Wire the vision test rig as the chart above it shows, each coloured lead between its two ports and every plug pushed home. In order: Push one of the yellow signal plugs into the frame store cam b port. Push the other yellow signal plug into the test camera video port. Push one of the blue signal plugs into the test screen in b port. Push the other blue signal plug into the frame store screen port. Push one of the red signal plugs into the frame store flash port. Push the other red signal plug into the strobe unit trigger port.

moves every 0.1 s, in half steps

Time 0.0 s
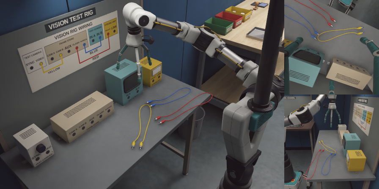C537 R486674534500600500424500435175t500404700i583548700m417548700e569640546

R501498496
B500503500
B501512500
B501524500
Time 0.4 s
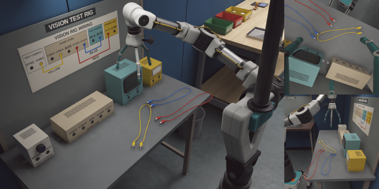C537 R485673533499600499424499435175t500404700i583548700m417548700e567640545

B502535500
B503545500
B503554500
B503560500
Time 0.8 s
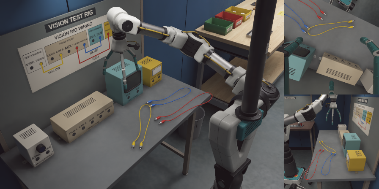C537 R470674522500600499424499435175t500404700i583548700m417548700e551639532

B504563500
B504564500
B504564500
B504561500
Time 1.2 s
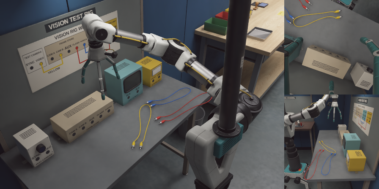C537 R444674502500600500424500435175t500404700i583548700m417548700e529640516

B503557500
B503550500
B503542500
B502531500
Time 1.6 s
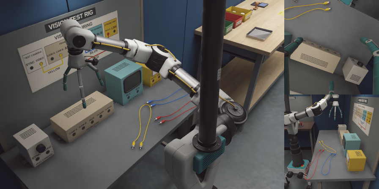C537 R427674489500600500424500435175t500404700i583548700m417548700e513640503

B501520500
B500509501
hold
hold
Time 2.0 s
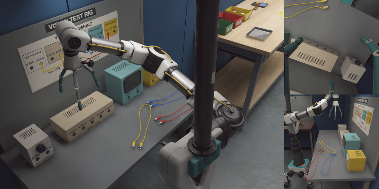C537 R425674488500600500424500435175t500404700i583548700m417548700e509640501

hold
hold
hold
R499498496t500505500i495497500m505497500 B500500500
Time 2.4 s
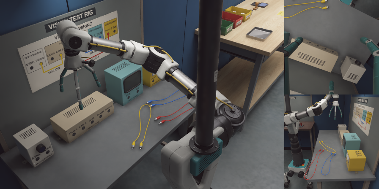C537 R425674488500600499424500435175t500404700i583548700m417548700e508640500

R500498498t500519504i482490505m518490505
Rt500530507i474485507m526485507
Rt500530505i474485505m526485505
Rt500530503i474485503m526485503
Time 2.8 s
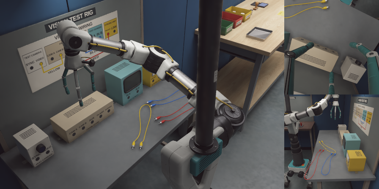C537 R425674488500600499424500435109t500439706i553531706m447531706e508640500

Rt500522500i474485501m526485501
Rt500517498i474485499m526485499
Rt500511497i480488497m520488497
Rt500510496i487492496m513492496
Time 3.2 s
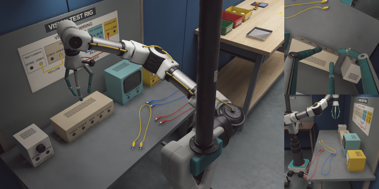C537 R425674488500600499424500435051t500461704i525514705m475514705e508640500

Rt500510496i491495496m509495496
Rt500509496i492496495m508496495
Ri495497497m505497497
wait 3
R501498494
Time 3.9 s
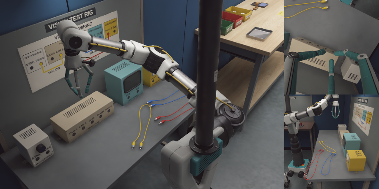C537 R426674488500600499424500435026t500473699i514508700m486508700e508640500

R501496494
hold
hold
hold
hold
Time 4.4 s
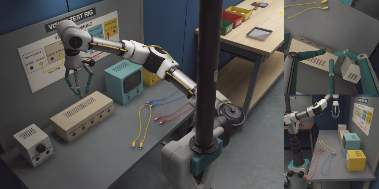C537 R426673488500600499424500435026t500473699i514508700m486508700e508640500

Re513474498
Re521446494
R501498496e529424487
Re528424481
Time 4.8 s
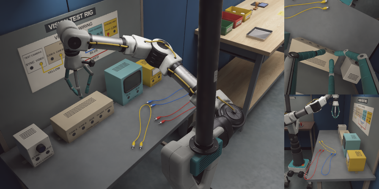C537 R426674488500600500424500435026t500473699i514508700m486508700e511632499

Re525426474
Re520428467
Re518430461
Re513432454
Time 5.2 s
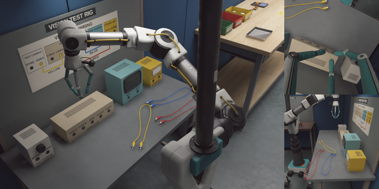C537 R426674488500600500424500435026t500473699i514508700m486508700e516618493

Re510438449
R500498498e504444444
R496500499502498502500e503454450
R485506505502490511500e509472475
